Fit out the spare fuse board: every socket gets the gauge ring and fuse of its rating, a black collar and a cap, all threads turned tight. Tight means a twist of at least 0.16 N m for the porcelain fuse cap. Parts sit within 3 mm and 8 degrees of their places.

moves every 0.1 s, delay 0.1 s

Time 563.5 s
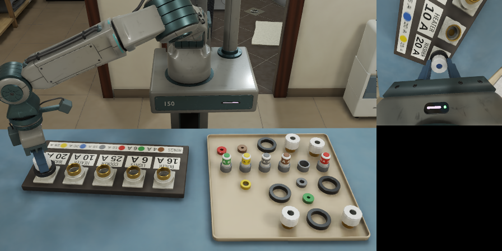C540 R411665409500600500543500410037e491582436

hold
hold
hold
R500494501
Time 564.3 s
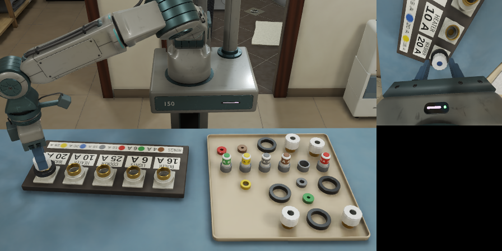C540 R411661409500600500543500410039e492580438

R532485507500484500500
R537492508500481500500
R538496508501480500500
R539498508501480500500
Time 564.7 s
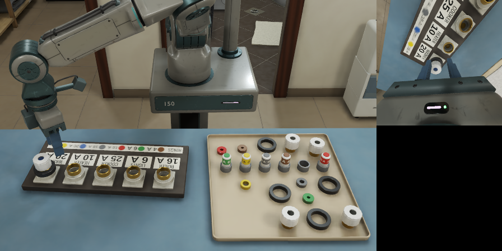C540 R423654411500600499560500420039e502571443

R539499508501480500500e528483517
R539500508500480499500e526484519
R539500508500480499500
R538500508500480500500
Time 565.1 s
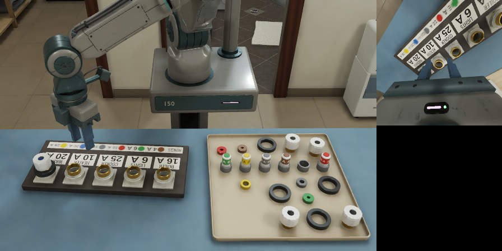C540 R439653415500600500580500440039e513563451

R538500508500480500500
R539501508500480500500
R539500508501480500500
R539500508501480500500
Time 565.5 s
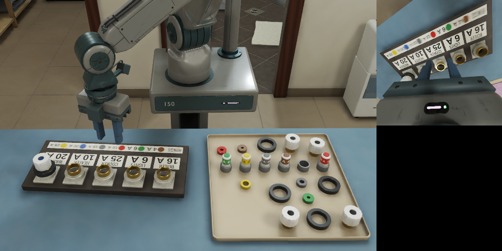C540 R454654418500600499594500465039e521556461

R538500508500480500500
R539500508500480499500
R539500508500480499500
R539500508501480500500
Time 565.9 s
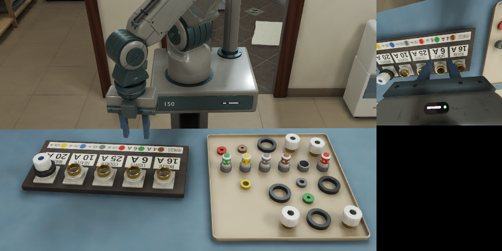C540 R470653422500600500600500493039e527550472

R539500508500480500500
R539500508500480500500
R538500508500480499500
R538500508500480500500
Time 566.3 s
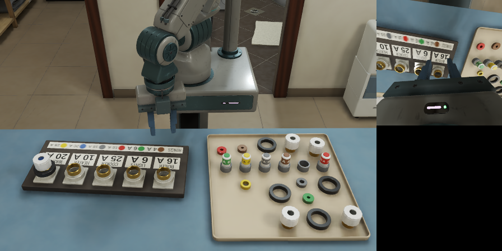C540 R486653425500600500598501522039e530545484

R539500508500480500500
R539501508500480500500
R539502508501480499500
R538503508501480500500
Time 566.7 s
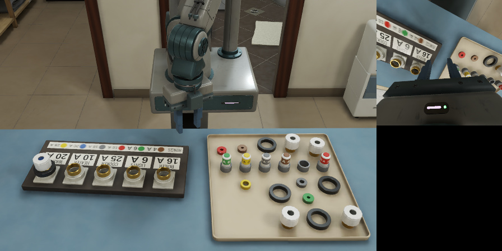C540 R502653429499600499588501548039e530542494

R538505508500480500500
R536511507500482500500
R531518506500486499500
R521521504500491499500
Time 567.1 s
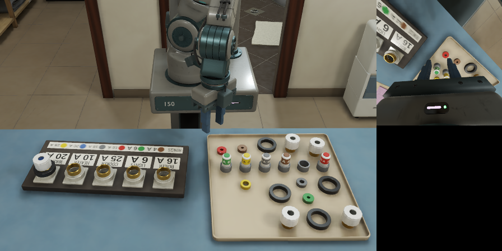C540 R517656432499600500571501571039e531541498

R510518502
R502512500500499500500
R500506500
hold
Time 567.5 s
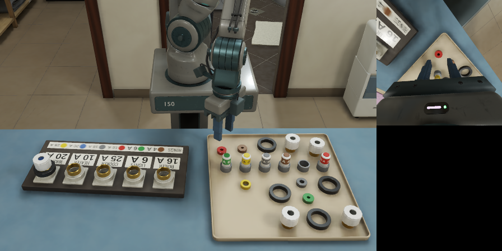C540 R523663433500600500565500576039e535543495

hold
hold
R498508500
R497517499
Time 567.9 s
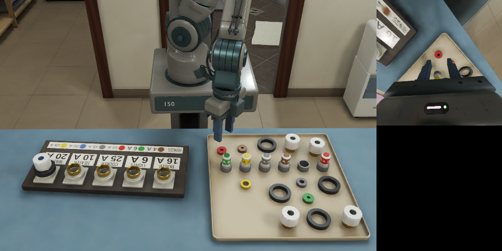C540 R523664433500600500565500576039e535543495

R498526499
R500529499
R500525500
R500517500
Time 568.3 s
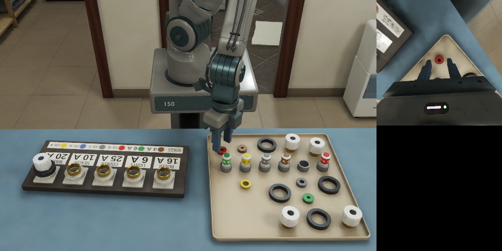C540 R522674433500600500565500576039e539547488

hold
R500502501
hold
R499500500500500500461
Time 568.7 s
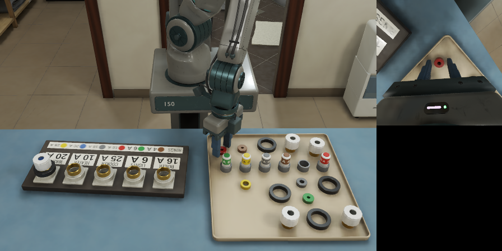C540 R522677433500600500565500576039e540549484

hold
hold
hold
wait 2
R500491500
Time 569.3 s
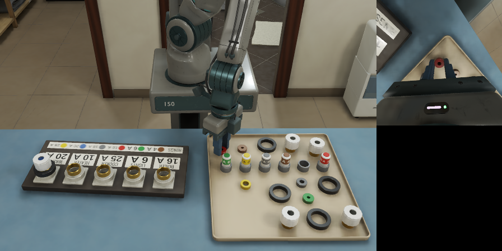C540 R522677433500600500565500576024e540549484

R500481500e498492515
R498467500500498500500e492486524
R495457499500496500500e483482529
R486452496500494500500e474481528
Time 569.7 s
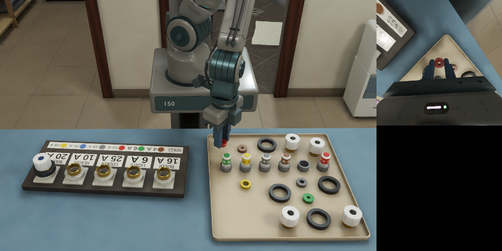C540 R521668433500600500564500577024e538546490

R475454494500492500500e470483521
R463464490500491500500e471488509
R455474488500490500500
R449486486500491501500
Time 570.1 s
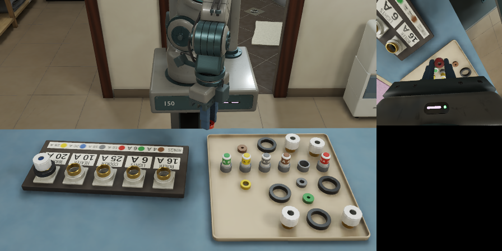C540 R510651430501600499554500584024e526539499

R447494486500491501500
R446498485500491501500
R446499485500490500500
R445500486500490500500
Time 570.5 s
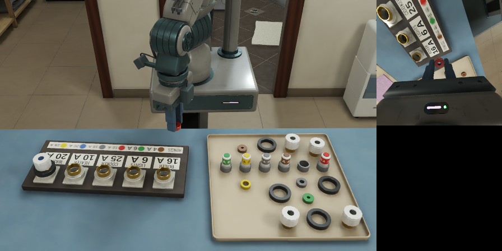C540 R489648424500600500543500590024e521539491

R445500486500491501500
R446500486500491501500
R447499486500491501500
R446500486500491500500
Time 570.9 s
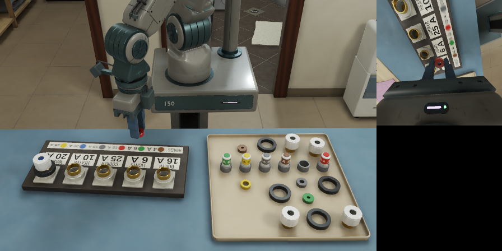C540 R467648418500600500530500595024e515543478

R446500485500491500500
R445500485500490500500
R446501486499490501500e473518472
R450504487499491501500
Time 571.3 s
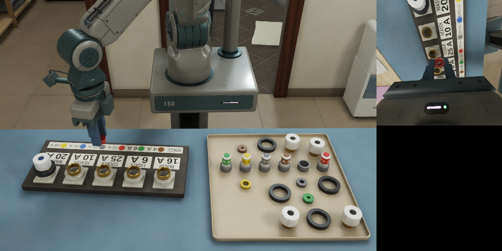C540 R445648411501600501517499599024e505549466

R457507489500491501500
R471512492500493500500
R485517496500495500500
R496517499499497500500
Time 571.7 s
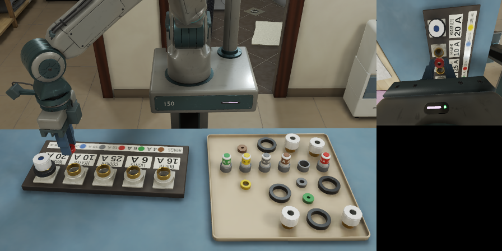C540 R430653407501600500506499600024e494557457

R499513500
R500507500
hold
hold
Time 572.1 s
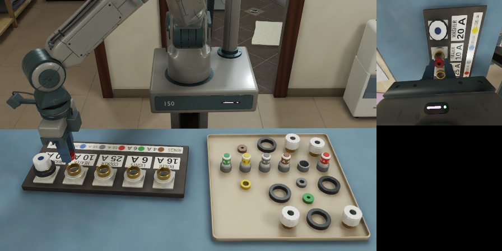C540 R429657407501600500504500600024e492559455

hold
R500506501
R500513501
R501517501
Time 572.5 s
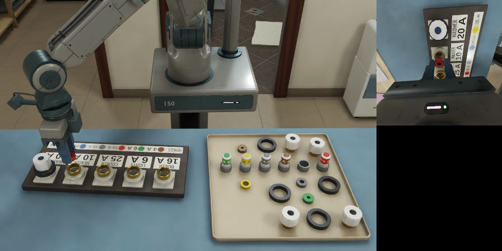C540 R429659407500600500504500600024e492559454

R501516500
R500514500500500501500
R500511500
R500507500
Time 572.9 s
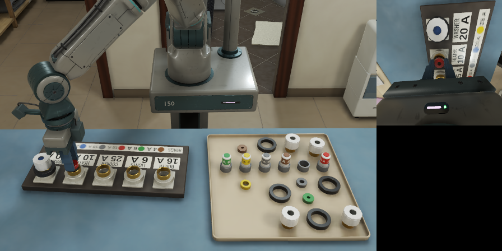C540 R429665407500600500504500600024e491561452

R500504501
hold
hold
hold
R500500500500500500511
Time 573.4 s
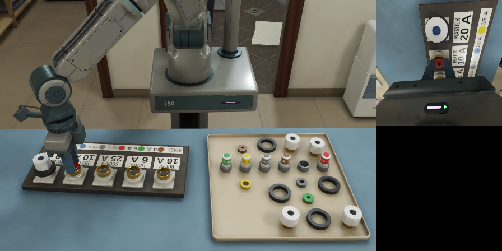C540 R429667408500600500504500600024e491562451

hold
hold
hold
R501495500500499500500
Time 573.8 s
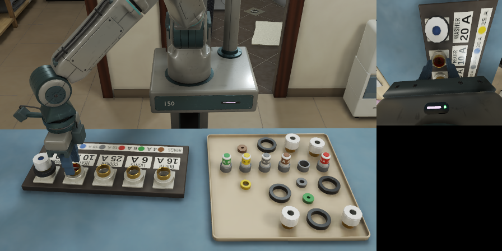C540 R429667408500600500504500600035e491562451

R502486500500498500500
R512478500500495500500
R527474501500493500500
R542477502500492500500
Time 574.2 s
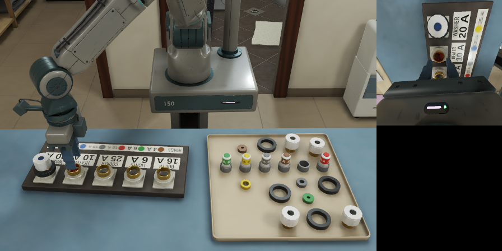C540 R432661408500600500499500600035e493559454

R551485503501492500500
R555493503501492500500
R557498502500491499500e528487521
R558499503500491499500
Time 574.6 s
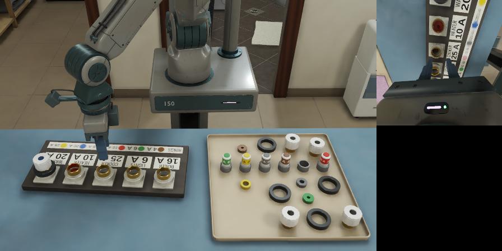C540 R453655409499600500488500599035e503551463

R558500503500492500500
R558500503500492500500
R557500503500492500500
R557500502501492499500
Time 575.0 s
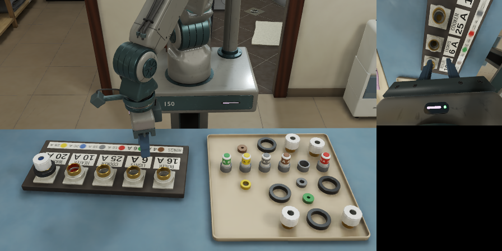C540 R477655410500600499476500597035e513546472

R557501502501491499500
R557500502500491499500
R558500503500492500500
R558500503500492500500
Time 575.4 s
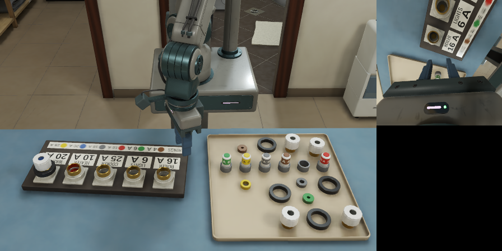C540 R500655412500600500465500593035e520544479

R558500503500492500500
R557500503500491499500e519501509
R557500502500491499500
R557500502500492500500
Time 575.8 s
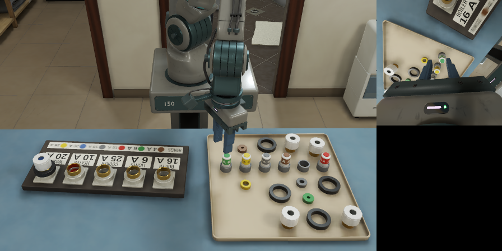C540 R523655413500600500454500589035e527544484

R557500503500492500500
R557499503500492500500
R557500503500491499500
R558500502500491499500
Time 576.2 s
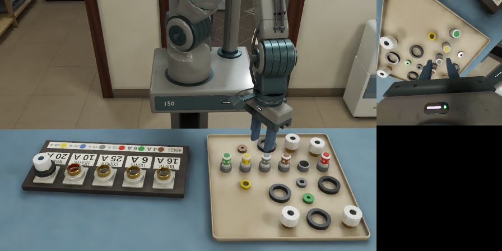C540 R547655414499600500444500583035e535546486

R558500503500492500500
R557501502500492500500
R557503503500492500500
R552508502500492499500
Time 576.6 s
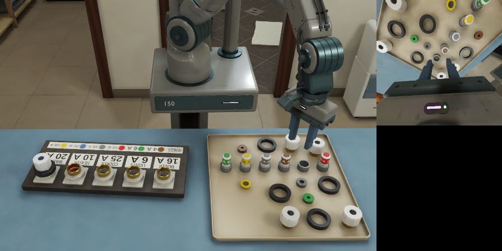C540 R570655416499600500434499575035e543550487

R544514502500494499500e524517497
R530518502500496499500
R514517501
R504512500
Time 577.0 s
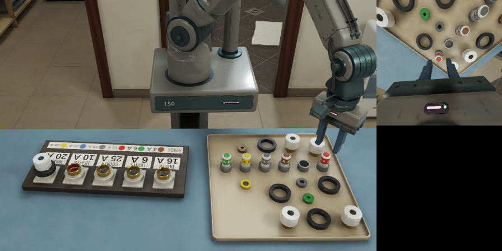C540 R586661417500600500429500570035e553556485

R499506499
hold
hold
hold
R500508501
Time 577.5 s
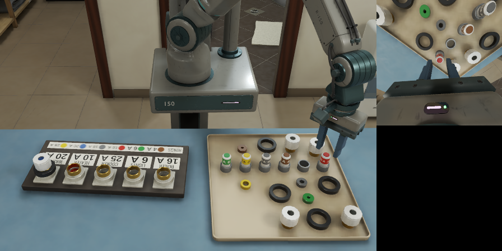C540 R586663417500600500429500570035e554558484

R500517502
R500520502
R500515501
R500509501
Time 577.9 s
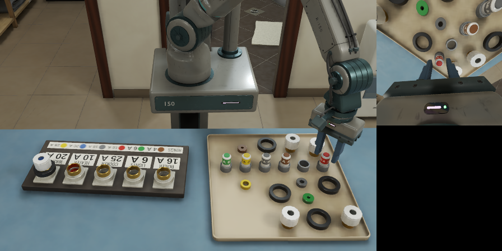C540 R586669417500600500429500570035e555559483

hold
hold
R499499500500500500465
hold
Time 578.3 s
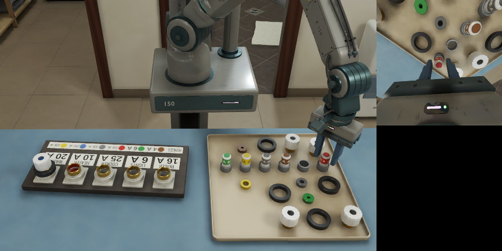C540 R586671417500600500429500570035e556560483

hold
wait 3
R500491500
R500480500
R497465500499499500500
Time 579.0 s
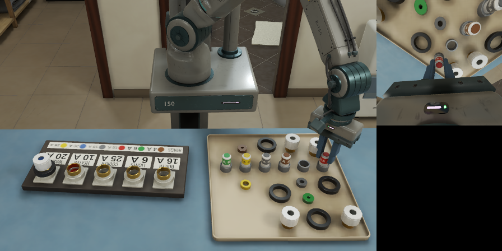C540 R586670417500600500429500570021e556560483

R493456500500498501500
R485451499500496501500
R475453498500495500500
R461462498500494500500
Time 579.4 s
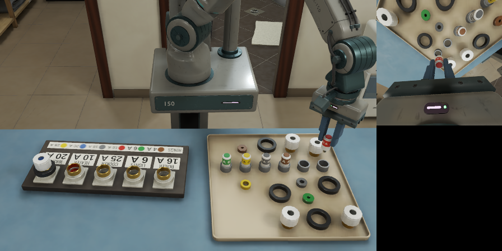C540 R584654417500600500427500568021e549553487

R452474498501494500500
R446487498501494500500
R444495497500494500500
R442498497500494501500
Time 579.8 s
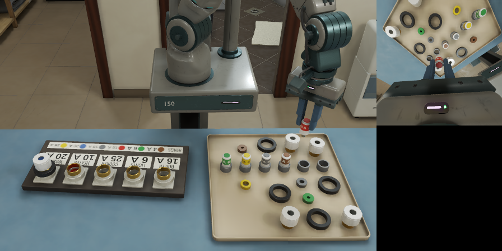C540 R566642416501600500421500562021e536545490

R443499497500494501500e479492502
R443500497500494501500e481493502
R443501498500494500500
R442500498500495500500
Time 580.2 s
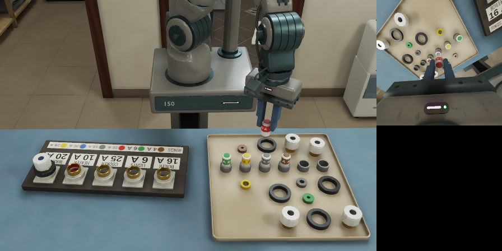C540 R543641414500600500416500554021e527541491

R442500497500495501500
R443500497500494501500
R444500497500494501500
R443499497500494500500
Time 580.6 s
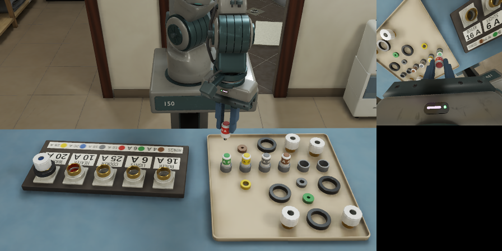C540 R519642413500600500412500548021e519539490

R443499497500494500500
R443500497500495501500
R443500497500495501500
R443500497500494501500
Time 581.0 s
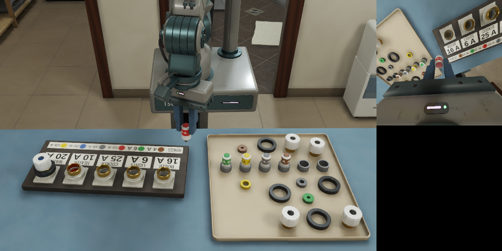C540 R499641412501600500409501541021e512539487

R443500497500494500500
R443500497500494500500e488507481
R443500497500494501500
R443500497500494501500
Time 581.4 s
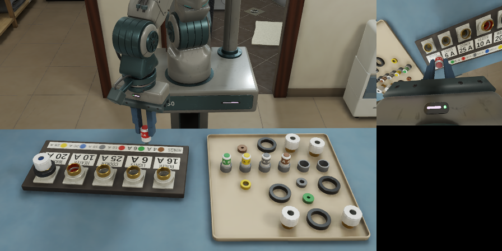C540 R473641410501600500405501532021e507541481

R443500497500495501500
R442500498500495500500
R444501497500494500500
R447504497500494500500
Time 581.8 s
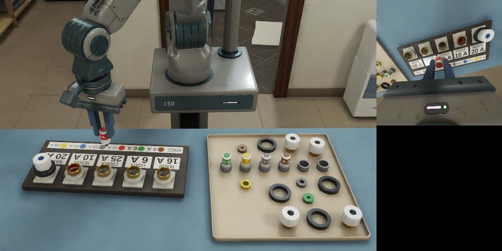C540 R449641409500600500403500525021e499545472

R453507498500494501500
R468513499500496501500
R484517499500497501500
R495517499
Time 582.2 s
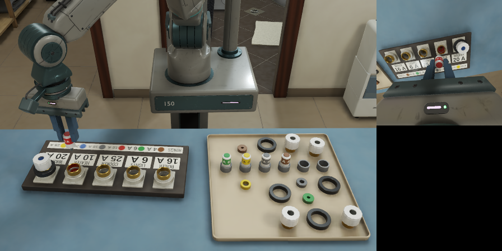C540 R431645408500600500401500517021e489551464

R499513500
R500507501
hold
R500500500
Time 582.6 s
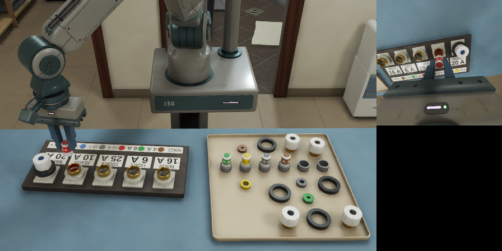C540 R429650408500600500401500516021e487553462

hold
R500501499
R501507500
R501514500
R501520500
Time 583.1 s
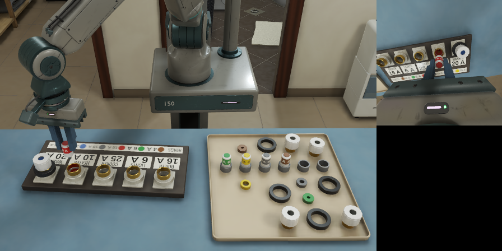C540 R429651407500600500401500516021e487553462

R500522500e499508491
R500520501499499500500e499508492
R500517501e499506493
R500512500e498504495
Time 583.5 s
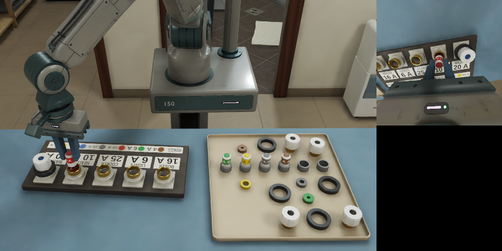C540 R430659408500600500401500516021e487556459

R500510500
R500507500
hold
hold
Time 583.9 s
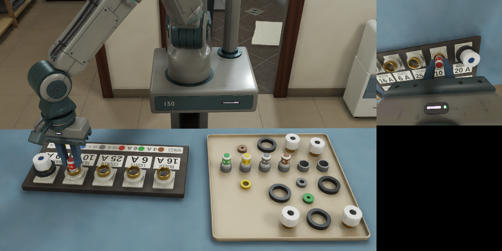C540 R430664408500600500401500515021e486558457

hold
R500501500
R500504500500500500511
hold
hold
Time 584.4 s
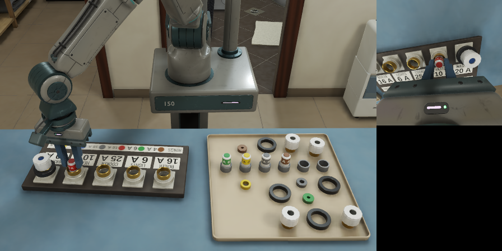C540 R430665408500600500401500515032e486558457

hold
R500498500
R500491500
R502483500500500500532
R510477499500499500500
